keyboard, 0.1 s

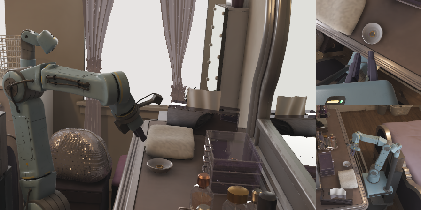R -20 414 1113, 42 81 42, 59 11 -80, 18. Base. Camera 537, 2 27 96, 100 -6 0

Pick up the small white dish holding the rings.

> d3 f8 s4 i2 e5 j1 x1
